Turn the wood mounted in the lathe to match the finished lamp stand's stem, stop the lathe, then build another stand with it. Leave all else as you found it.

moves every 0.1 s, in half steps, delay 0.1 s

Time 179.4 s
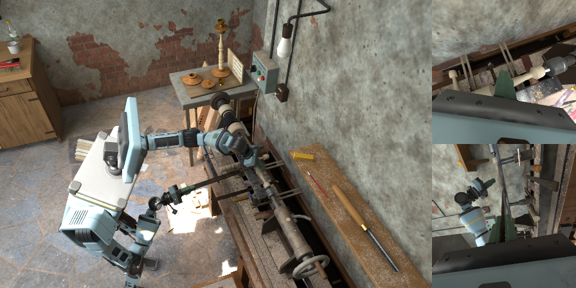C546 R471861517591492540508600503007e394903433 L562844534565576497478514403000e467829576

hold
R504496499
R506498501500500498500
R508498502
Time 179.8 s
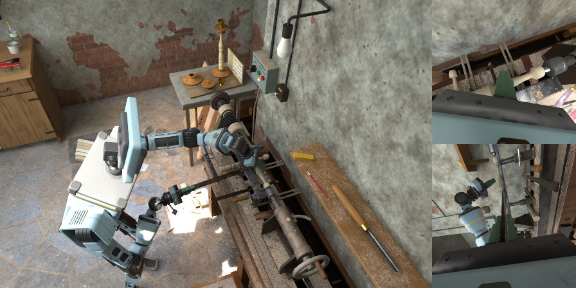C546 R472861517591492540508600503007e395902433 L562844534565576497478514403000e467829576

R506500501
R504502501
R504502501500502498500
hold
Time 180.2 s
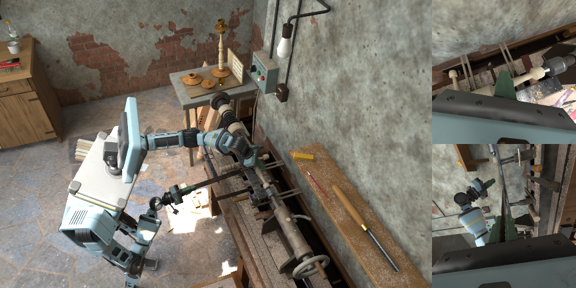C546 R472861517591491540508600503007e394903433 L562844534565576497478514403000e467829576

hold
hold
hold
R504498501
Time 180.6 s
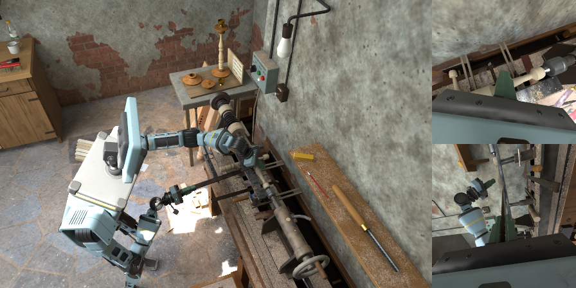C546 R473861517591491540508600503007e395902433 L562844534565576497478514403000e467829576

L500500500
hold
hold
hold
